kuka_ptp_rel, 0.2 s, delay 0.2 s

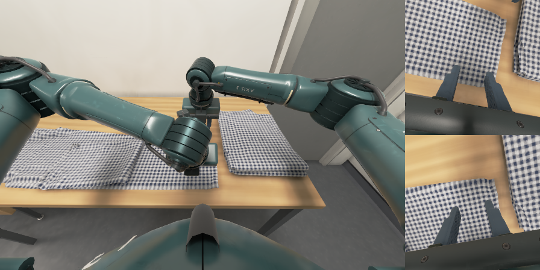R joints 92 13 -87 85 -100 90 73, 506 6 951, 20 1 -98, 0 -100 -1, 40. L joints 100 18 -97 130 -112 92 112, 360 24 945, 48 0 -88, 1 -100 0, 40. Torso joints 348. Base. Head 0 43. Camera 112 0 1281, 73 0 -68, 0 -100 0

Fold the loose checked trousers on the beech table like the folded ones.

R: PTP_REL {A1 -0.01, A2 0.07, A3 0.01, A4 0.06, A5 0.00, A6 -0.02, A7 -0.01}
L: PTP_REL {A1 0.00, A2 -0.08, A3 0.00, A4 -0.06, A5 0.02, A6 0.03, A7 0.01}
SET_base({forward 0.0, left -9.2, turn_left 0.00})
